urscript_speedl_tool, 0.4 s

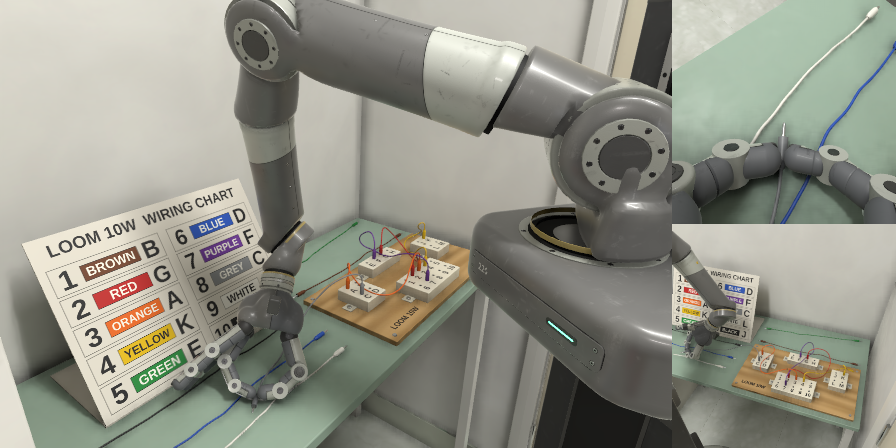R -128 552 600, -14 72 -68, -98 -18 1, 1, tips 0 -15 157, 30 117 163, 0 10 161, -30 118 162. Base. Camera 562, 0 38 92, 100 -1 0

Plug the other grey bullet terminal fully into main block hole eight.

speedl(in_tool([0.018, 0.004, -0.020, 0.00, 0.00, 0.00]), a=5)
rq_move(255)
set_thumb([0.000, 0.000, 0.000])
set_index([0.000, -0.027, 0.017])
set_middle([0.000, 0.000, 0.000])
set_ring([0.000, -0.023, 0.016])
set_base([0.000, 0.000, 0.000])
